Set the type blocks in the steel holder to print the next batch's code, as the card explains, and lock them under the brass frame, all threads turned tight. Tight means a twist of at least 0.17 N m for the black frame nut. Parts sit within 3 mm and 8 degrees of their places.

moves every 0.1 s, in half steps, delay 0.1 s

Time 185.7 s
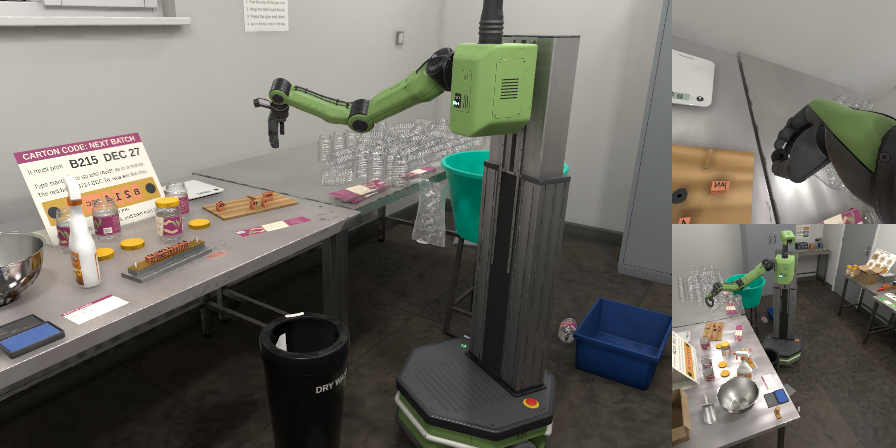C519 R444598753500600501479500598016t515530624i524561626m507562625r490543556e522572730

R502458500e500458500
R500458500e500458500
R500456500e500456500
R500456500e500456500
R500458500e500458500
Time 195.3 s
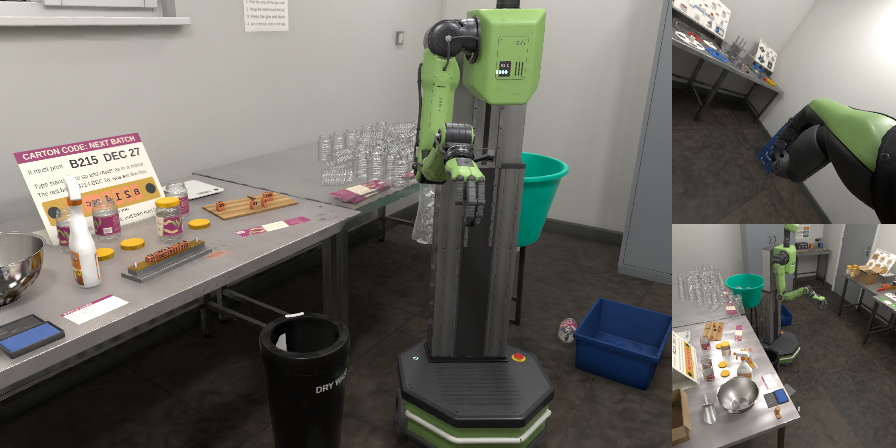C519 R569595526493591460501460409016t515530624i524561626m506562625r490543556e567593634

B542499468
B546499465
Rt502518495 B550498462
R498500498500500500500 B553498459
B556498457
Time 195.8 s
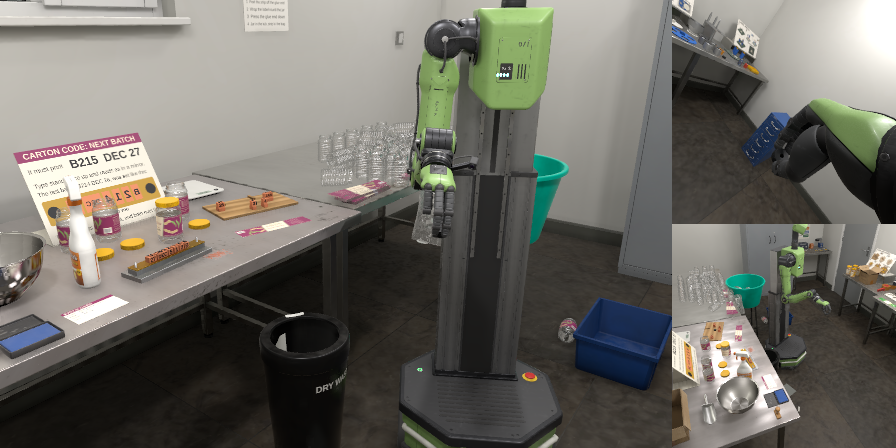C519 R550595509488591461489460409016t515530624i524561626m506562625r490543556e562593617

B559497455
B561497452
B564497452
B566497450
B568496447
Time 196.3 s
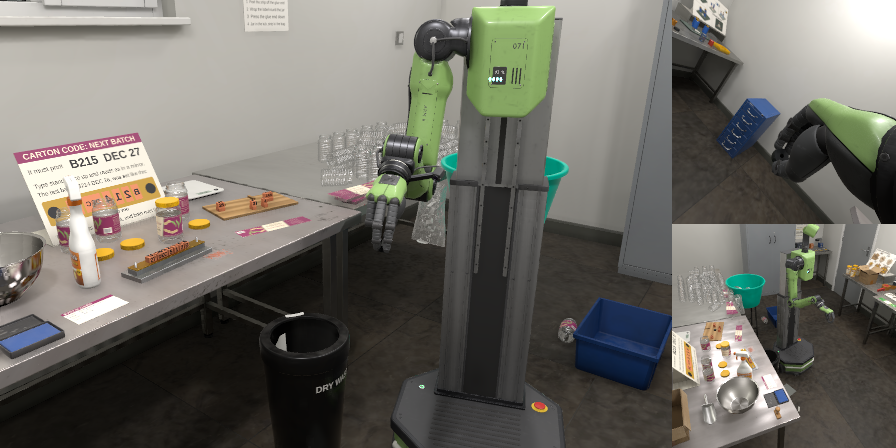C519 R520595490481591463474459412016t515530624i524561626m506562625r490543556e552593595

B570496446
B572496446
B573496446
B574496444
B576496443
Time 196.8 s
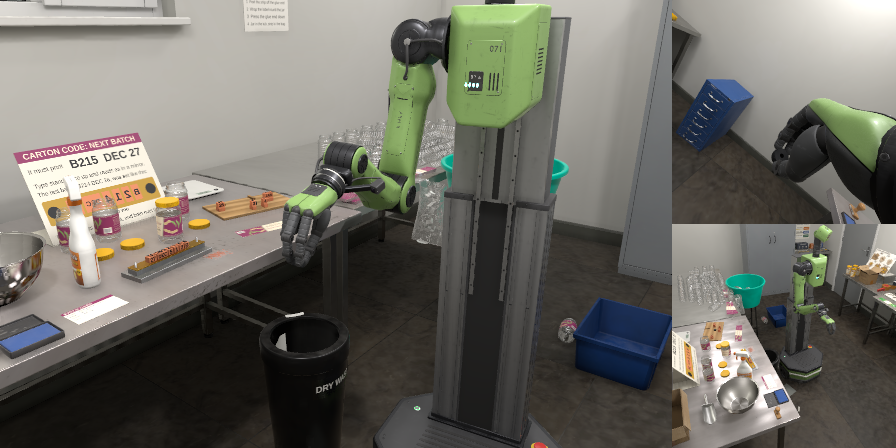C519 R482595475474591468456460420016t515530624i524561626m506562625r490543556e535593572

B576496442
B576496442
B576495441
B576495441
B576495443
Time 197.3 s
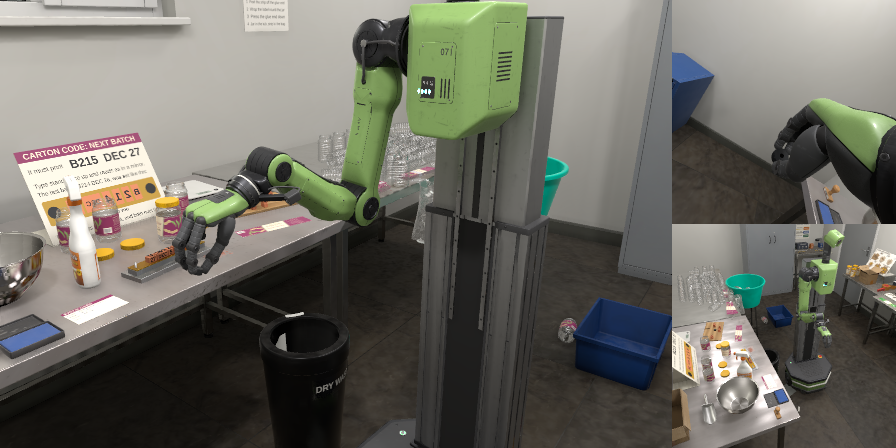C519 R439595469468591475439460432016t515530624i524561626m506562625r490543556e512593551

B576496445
B575496444
B574496444
B572496444
B570496447
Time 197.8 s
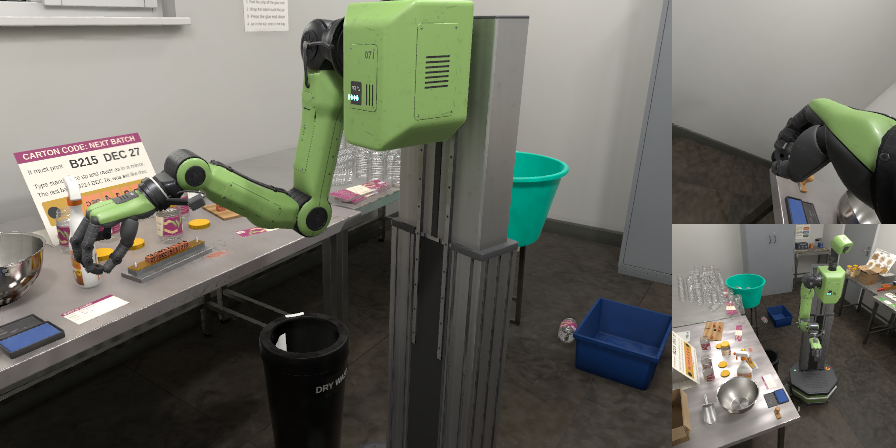C519 R396595471463591482426460446016t515530624i524561626m506562625r490543556e485593536

B568496448
B567496450
B564496452
B562497454
B559497457
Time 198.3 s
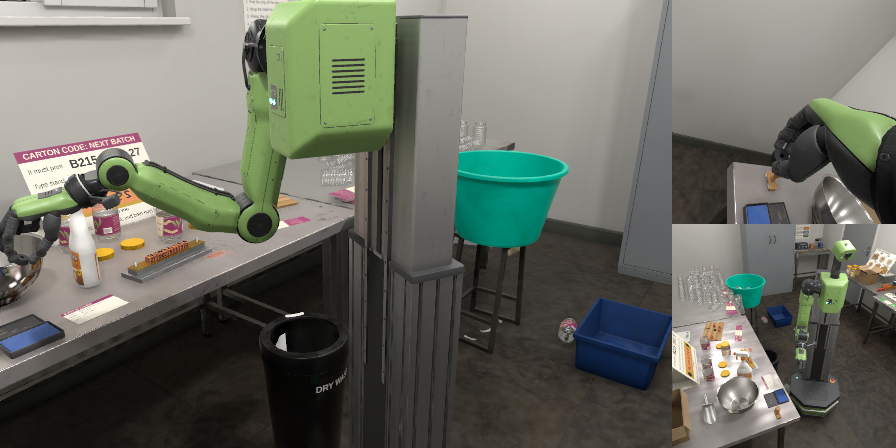C519 R359595482460591490417460462016t515530624i524561626m506562625r490543556e458593528

B556497458
B553497460
B550498465
B547498468
B543498470
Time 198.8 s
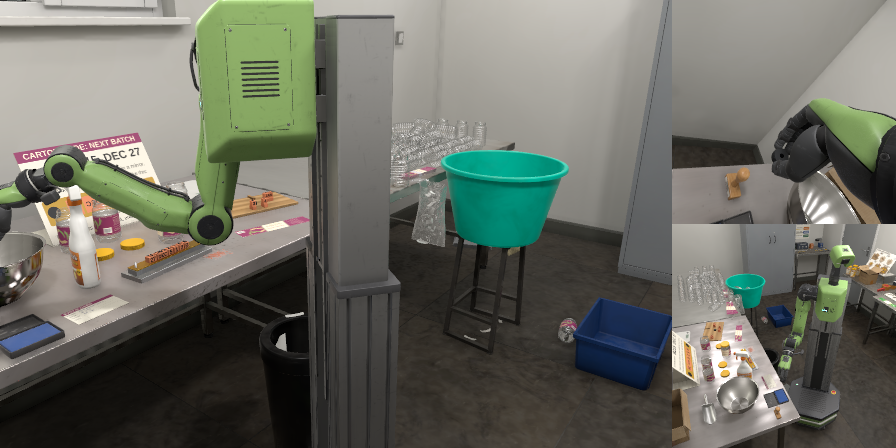C519 R331595495459591496412460475016t515530624i524561626m506562625r490543556e436593525

B539499473
B535499477
R502500500 B531499479
B527499482
R502498498 B524500487
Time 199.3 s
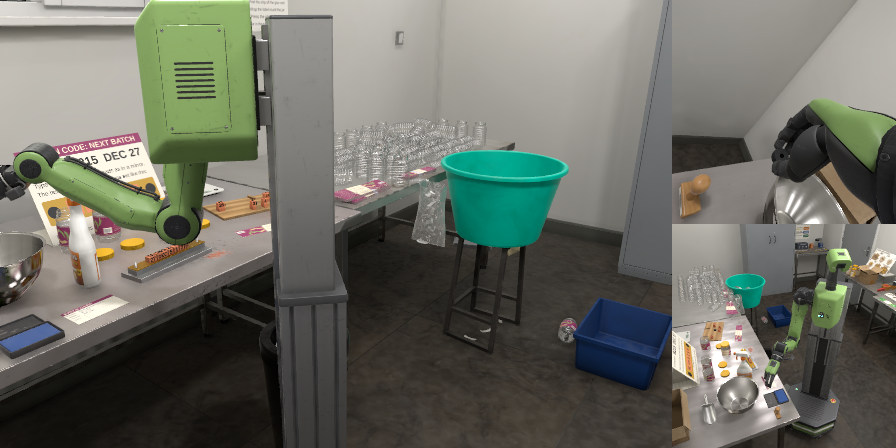C519 R314595507459591501410460485016t515530624i524561626m506562625r490543556e420593526

B519500489
B515500491
B510500492
B506500495
B502500499
